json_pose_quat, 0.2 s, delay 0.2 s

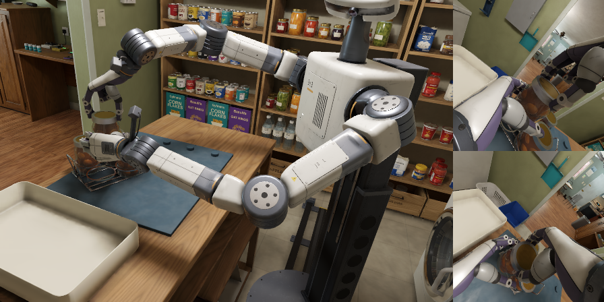R 722 -121 271, 0 0 -100, 93 -36 0, 65, tips 15 7 124, 24 87 126, 6 87 125, -10 43 56, -22 42 51. L 720 -116 206, 0 -97 -26, -100 0 0, 96, tips 15 9 124, 21 -102 125, 4 -102 126, -13 -103 122, -27 -99 105. Base. Camera 612 801 623, -24 -86 -45, -97 23 8
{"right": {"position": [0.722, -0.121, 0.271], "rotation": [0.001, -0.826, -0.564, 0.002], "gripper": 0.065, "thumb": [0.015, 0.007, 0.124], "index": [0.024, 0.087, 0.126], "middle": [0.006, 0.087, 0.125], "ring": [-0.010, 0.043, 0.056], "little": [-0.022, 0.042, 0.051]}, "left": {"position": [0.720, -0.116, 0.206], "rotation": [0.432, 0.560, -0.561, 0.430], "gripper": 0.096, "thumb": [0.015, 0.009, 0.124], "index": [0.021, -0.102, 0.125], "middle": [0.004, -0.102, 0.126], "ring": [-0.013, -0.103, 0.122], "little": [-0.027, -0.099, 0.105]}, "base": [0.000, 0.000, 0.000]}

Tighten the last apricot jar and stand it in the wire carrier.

{"right": {"position": [0.720, -0.121, 0.274], "gripper": 0.050, "thumb": [0.016, 0.038, 0.120], "index": [0.022, 0.072, 0.125], "middle": [0.007, 0.071, 0.122], "little": [-0.021, 0.042, 0.051]}, "left": {"position": [0.719, -0.116, 0.207], "middle": [0.004, -0.103, 0.125], "ring": [-0.013, -0.102, 0.122], "little": [-0.028, -0.102, 0.103]}}
